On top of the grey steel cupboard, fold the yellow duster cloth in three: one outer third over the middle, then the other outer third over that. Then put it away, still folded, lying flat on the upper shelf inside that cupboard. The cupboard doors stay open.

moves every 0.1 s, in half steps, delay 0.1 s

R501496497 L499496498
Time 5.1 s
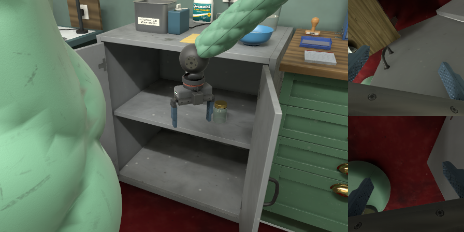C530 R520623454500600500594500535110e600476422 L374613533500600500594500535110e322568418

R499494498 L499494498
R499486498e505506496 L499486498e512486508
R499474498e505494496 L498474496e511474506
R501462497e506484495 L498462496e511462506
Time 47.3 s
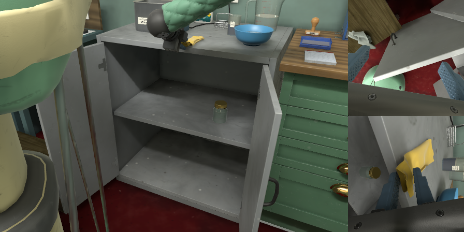C530 R514577526537550578522414545011e588482432 L374560533500600500594500535110e322516418

R497502493502500499496
R497502493
R497502493
R497500493
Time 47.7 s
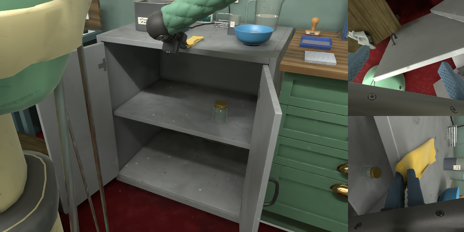C530 R513578525537550578522413545006e588483432 L374560533500600500594500535110e322516418

R497500493
hold
R498498496
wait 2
R498484495
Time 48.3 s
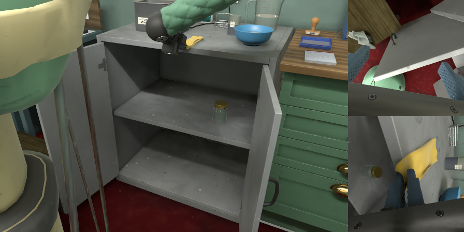C530 R513579525537550578522413545006e587484432 L374560533500600500594500535110e322516418

R495468489
R490454478
R484450464
R471462441
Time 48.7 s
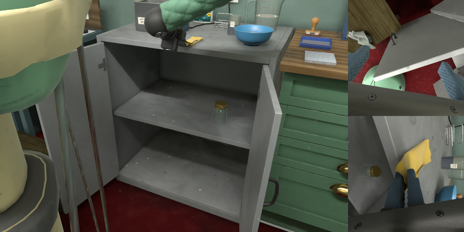C530 R512573522537550578522413545006e590480430 L374560533500600500594500535110e322516418

R462488425
R463534433504500498500
R471574456506500495500e464564516
R482598480510500493500e454576519
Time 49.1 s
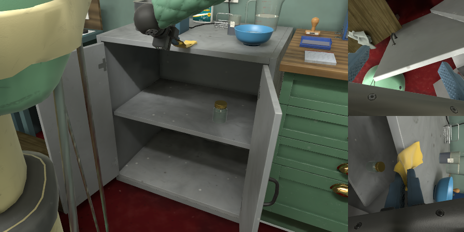C530 R505572510537549579521413544006e589483430 L374560533500600500594500535110e322516418

R489602496511500495500e450576516
R491602500511500495500e450576511
R492600501511500495500e446576511
R495600509511500495500e444574508
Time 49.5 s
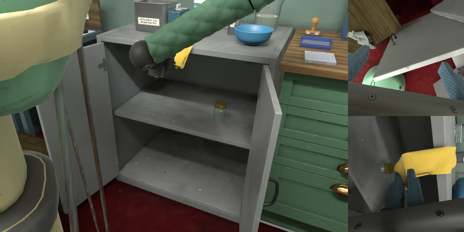C530 R503594508539541582518409537006e580499432 L375561534500600500594500535110e322516418

R500596520511500495500e442570506
R508594533511500495500e441566509
R516584550511500495500
R526568567509500496500
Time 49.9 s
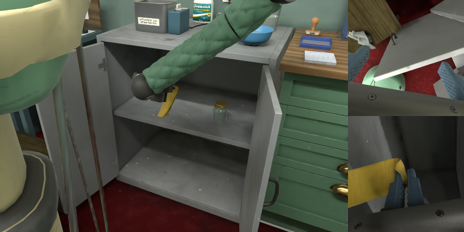C530 R503616512541533585514405530006e568513434 L374560533500600500594500535110e322516418

R533554579507500497500
R540536589507500497500
R544524592505500498500e452520526
R546516593505500498500e453514528
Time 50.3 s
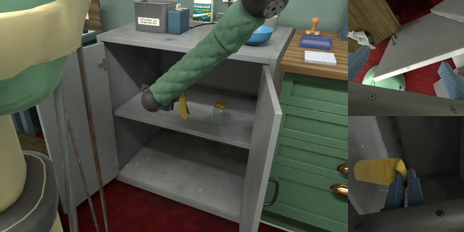C530 R510629529542526587511403523006e559521436 L374561534500600500594500535110e322516418

R544512594505500498500e449518527
R545512596505500498500
R544512594505500498500
R545510596505500498500
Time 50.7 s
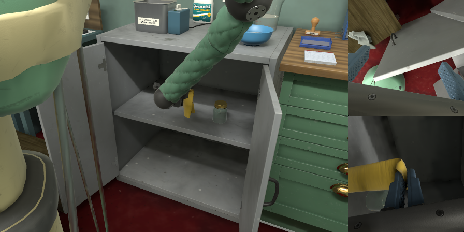C530 R520634550542521588509402519006e550524441 L374561533500600500594500535110e322516418

R545512596505500498500
R541512587505500498500
R536508576504500498500
R523510547
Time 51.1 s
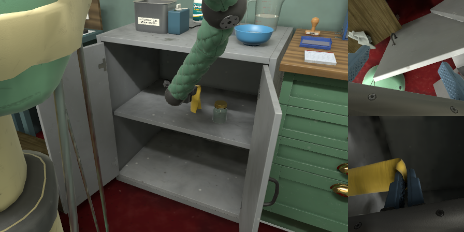C530 R529638570542516589507401514006e535530446 L374561534500600500594500535110e322516418

R504518505
R487524471496500502500
R477526449495500502500
R476526441495500502500e496512486
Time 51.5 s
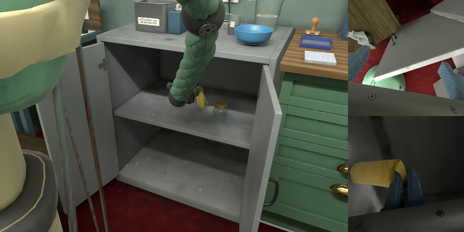C530 R531643574542516589507401515006e525534446 L374561534500600500594500535110e322516418

R470528437493500503500e496512486
R469528440491500504500e498512486 L499498498
R473536440487500506500
R473544444484500507500
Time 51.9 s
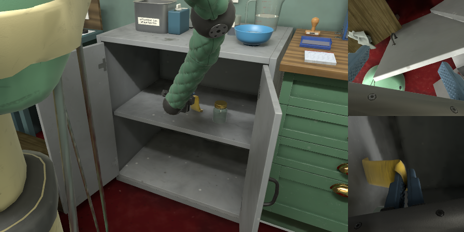C530 R525651560542523588510403521006e532535442 L374560533500600500594500535110e322516418

R475548450480500509500
R479550459483500510500
R485550467484500507500
R486550473484500507500
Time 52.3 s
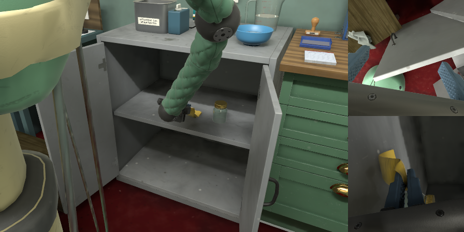C530 R521660552540536584515407532006e532537439 L374560533500600500594500535110e322516418

R490546478484500507500
R493542479485500507500
R494534483489500505500
R495520489
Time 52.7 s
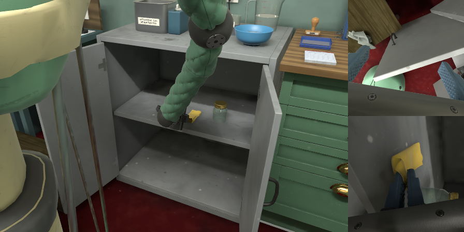C530 R518673547538548579521412544006e527541437 L374561533500600500594500535110e322516418

R498504495498500501500
R498496496498500501495
hold
R499496498500500500500
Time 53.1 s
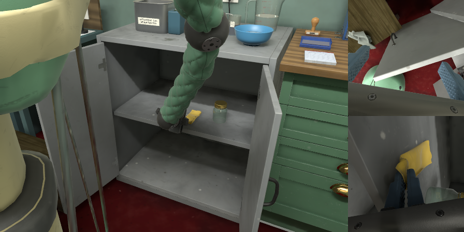C530 R518675546537550578521413545002e526542437 L374560533500600500594500535110e322516418

hold
hold
hold
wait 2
R499494498
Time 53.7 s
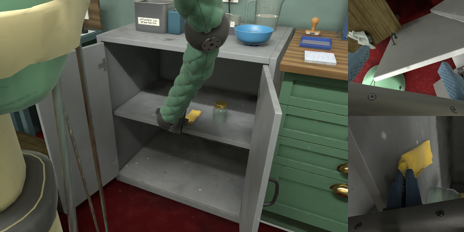C530 R518675546537550578521414545002e526542437 L374561533500600500594500535110e322516418

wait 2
R499490492
R496488486
R494490481e493500503
R491492480
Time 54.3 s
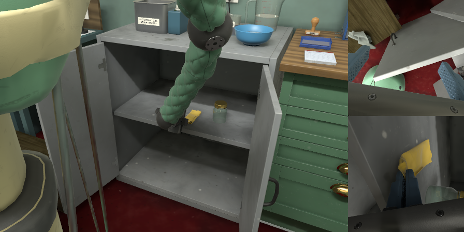C530 R517674544537550578521414545002e528541437 L374561533500600500594500535110e322516418

R490496483
R493502484
hold
hold
